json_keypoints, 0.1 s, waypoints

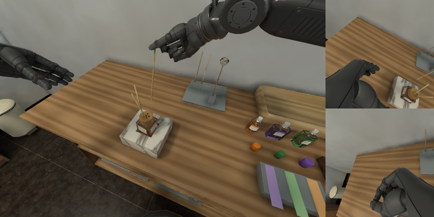R 548 -18 312, 10 90 -42, 85 -30 -44, 0, tips 18 28 125, 20 40 113, 5 34 93, -10 40 66, -21 40 59. L 467 238 269, -13 -75 -64, -92 -15 36, 96, tips 15 12 123, 21 -106 124, 4 -106 125, -13 -107 122, -28 -104 102. Base. Head -4 36. Camera 167 -5 458, 69 -6 -72, -8 -100 1
{"right": {"points": [536.5, -125.9, 362.6, 539.8, -14.8, 316.4, 556.7, -20.7, 307.5], "thumb": [18.3, 27.9, 125.0], "index": [20.0, 39.6, 113.4], "middle": [5.2, 34.1, 93.4], "ring": [-9.8, 40.4, 66.2], "little": [-21.1, 39.6, 59.2]}, "left": {"points": [482.2, 328.5, 346.2, 413.6, 229.2, 289.7, 520.4, 246.7, 248.1], "thumb": [15.0, 12.0, 123.1], "index": [21.1, -105.7, 124.2], "middle": [4.0, -106.2, 125.3], "ring": [-12.6, -106.9, 121.5], "little": [-28.2, -104.4, 102.2]}, "base": [0.0, 0.0, 0.000], "head": [-0.077, 0.632]}

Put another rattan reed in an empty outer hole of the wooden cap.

{"right": {"points": [509.2, -104.1, 358.4, 510.2, 7.4, 313.1, 527.2, 1.9, 304.2], "thumb": [18.7, 33.1, 123.9], "index": [19.8, 35.9, 111.0], "middle": [5.2, 33.9, 93.8], "ring": [-9.8, 40.3, 66.0], "little": [-20.8, 39.6, 59.1]}, "left": {"points": [481.5, 328.6, 346.3, 413.6, 228.8, 289.8, 520.4, 246.9, 248.4]}, "base": [-0.2, 0.3, 0.000], "head": [-0.079, 0.628]}
